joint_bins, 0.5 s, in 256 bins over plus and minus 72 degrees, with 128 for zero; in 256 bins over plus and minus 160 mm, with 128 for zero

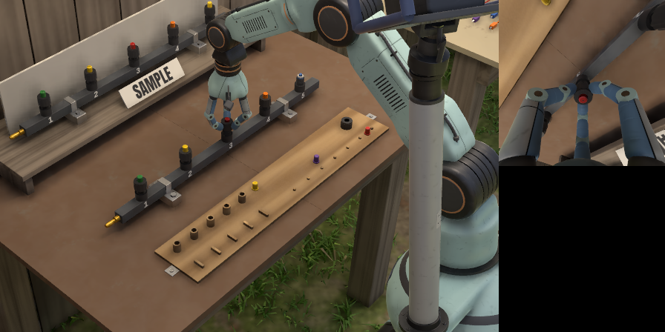R joints 0 36 80 0 55 -14, 564 -1 899, 0 0 -100, 97 24 0, 23, tips 0 -18 145, 18 10 146, -17 11 145. Torso joints 236. Base. Camera -495 1148 2109, 49 -57 -65, -75 -66 2

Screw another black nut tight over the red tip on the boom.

128 128 128 128 128 225 15 128 128 128 128 128 128 128 128 128 128 128 128 128
